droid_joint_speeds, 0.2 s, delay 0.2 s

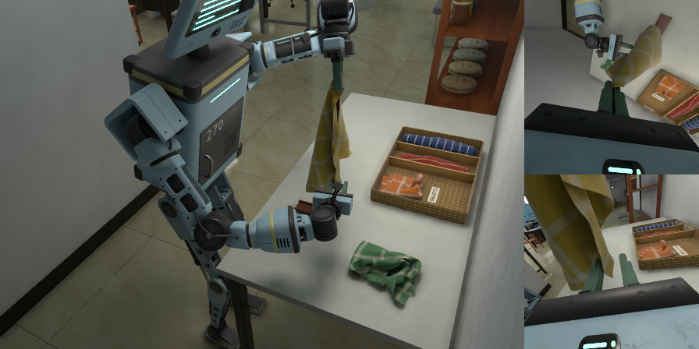R joints 49 13 -35 73 111 -71 -80, 484 26 983, -14 99 -10, 99 14 1, 28. L joints 113 25 -59 94 97 -100 -99, 459 54 1305, 22 -37 -90, -8 92 -39, 2. Torso joints 497. Base. Camera 809 -987 1825, -41 69 -60, 88 46 -7

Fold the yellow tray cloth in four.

[0.00, 0.00, 0.00, 0.00, 0.00, 0.00, 0.00, 0.74, 0.00, 0.01, 0.00, 0.00, 0.00, 0.00, 0.00, 1.00, 0.000, 0.000, 0.000, 0.00]
